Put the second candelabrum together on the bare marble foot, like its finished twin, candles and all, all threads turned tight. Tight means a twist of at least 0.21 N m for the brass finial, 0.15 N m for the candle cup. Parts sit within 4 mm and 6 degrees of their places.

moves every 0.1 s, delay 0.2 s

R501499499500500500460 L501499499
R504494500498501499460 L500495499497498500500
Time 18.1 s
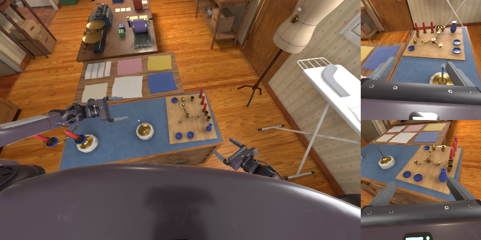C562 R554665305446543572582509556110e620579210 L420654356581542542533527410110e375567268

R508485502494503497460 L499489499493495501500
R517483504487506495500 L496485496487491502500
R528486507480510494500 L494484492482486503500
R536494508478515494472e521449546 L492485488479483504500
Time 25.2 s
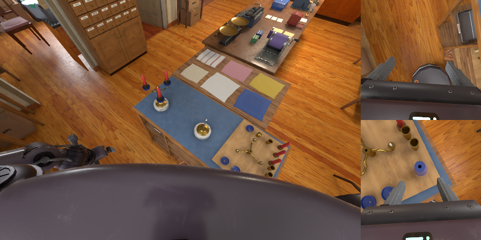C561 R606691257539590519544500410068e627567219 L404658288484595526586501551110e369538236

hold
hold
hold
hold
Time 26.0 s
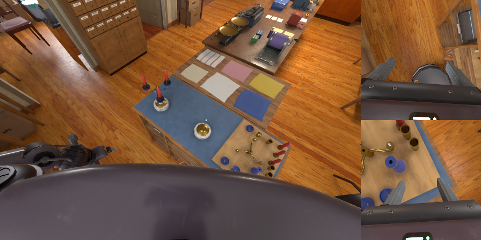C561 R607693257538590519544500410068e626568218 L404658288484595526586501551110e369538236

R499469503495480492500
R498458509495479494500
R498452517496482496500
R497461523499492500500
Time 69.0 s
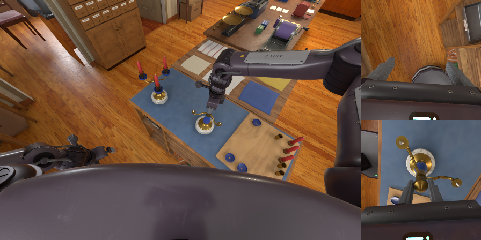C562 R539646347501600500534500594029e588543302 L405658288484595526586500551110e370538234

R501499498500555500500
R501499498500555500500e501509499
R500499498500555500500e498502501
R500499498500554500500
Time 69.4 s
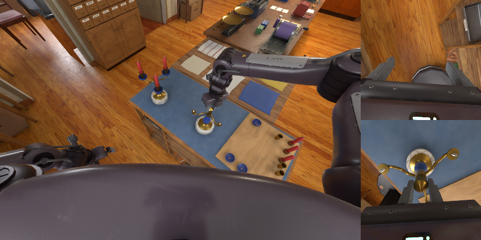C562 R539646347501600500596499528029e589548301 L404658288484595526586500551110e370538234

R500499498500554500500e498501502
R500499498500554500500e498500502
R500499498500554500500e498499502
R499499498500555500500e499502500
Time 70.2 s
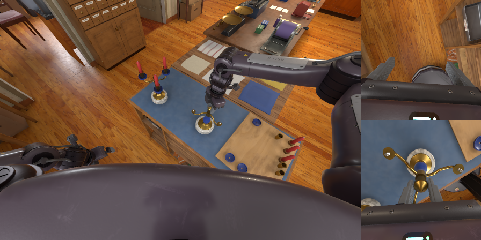C562 R539646347500600499519499402029e590549301 L404657288484595526586501551110e370538234

R499499499500554501500e498499501 Le500502500
R499499499500555501500
R499499500500555501500e500502500
R499499500500555500500e498500500
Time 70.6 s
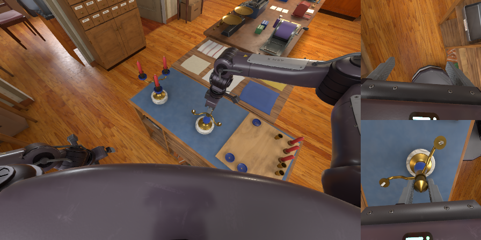C562 R539646347500600500440500420029e590549301 L404658288484595526586500551110e370538234

R499499500500551500510
R500499500501532501500
R500499500501512501500
hold
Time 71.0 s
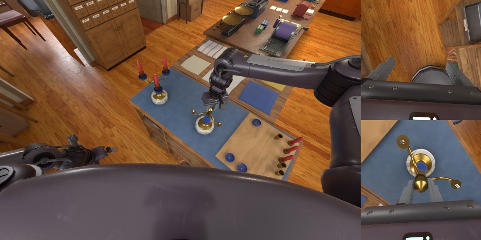C562 R539646347500600500401500488029e590551301 L404658288484595526586500551110e370538235

hold
hold
hold
R501500499
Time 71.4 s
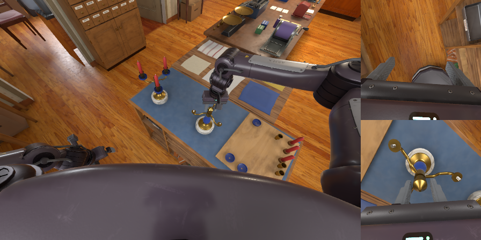C562 R539646347499600500400499499039e591552300 L405658288484595526586500551110e370538234

hold
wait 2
R501499498500477500500e496492503
R501499498500454500500
R501499499500446500500
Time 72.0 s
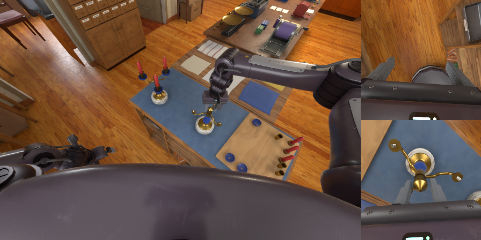C562 R539646347499600500400499499039e591552300 L404658288484595526586500551110e370538234

R501500499500445500500
R501499499501445500500e492486503
R501499499501446500500
R501499499500446500500
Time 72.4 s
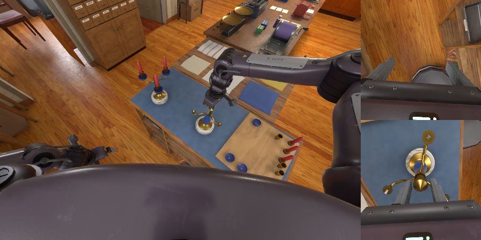C562 R539646347499600499436499423039e590548301 L404658288484595526586500551110e370538234

R501499498500445500500e491488503
R501499499500445500500
R501499499500446500500e489487503
R501500499500446500500e492491502
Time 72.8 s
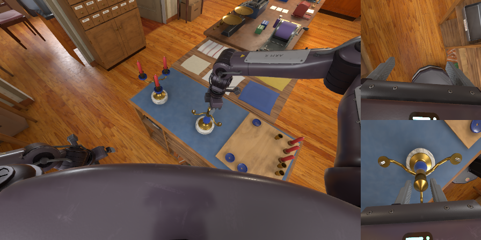C562 R539646347500600499514499401039e587541302 L404658288484595526586500551110e370538234

R501499499500445500500e496496501
R501499498500445500500e498501501
R501499499500446500500e501502500
R501500499500446501500
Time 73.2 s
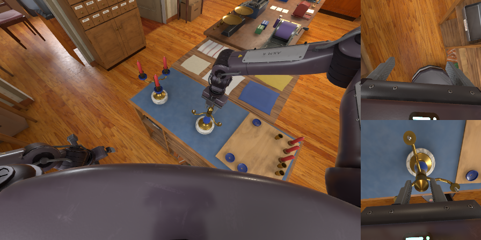C562 R539646347501600499583499444039e584537303 L405658288484595526586500551110e370538234

R501500499500445501500e500500500
R501499499500445500500e501503500
R501499499500446500500
R501499499500446500500e500499500
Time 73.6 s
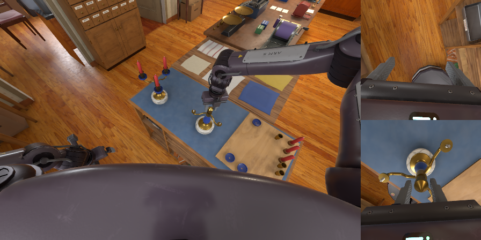C562 R539646347501600500597500523039e584537303 L405658288484595526586500551110e370538234

R501499499501445500500e501502500
R501500499500445500500e501502500
R501500499500446500500e498501501
R501500499500446500500e500499500
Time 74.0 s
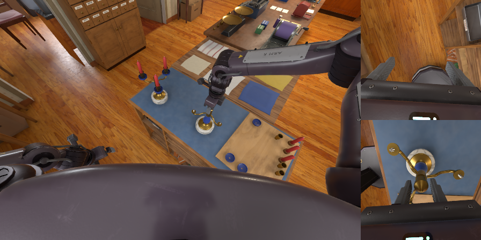C562 R539646347501600501548499588039e585537302 L405658288484595526586500551110e370538234

R501499499500445500500e501502500
R501499499500445500500
R501500499500449500484
R500499499500468500500
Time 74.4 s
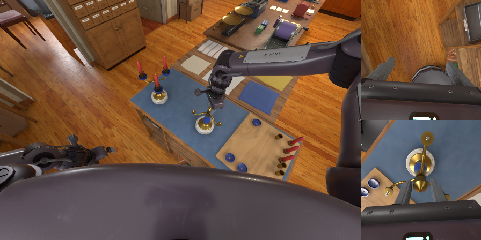C562 R539646347500600501478499598039e585537302 L405658288484595526586500551110e370538234

R500499498500488500500
hold
hold
hold
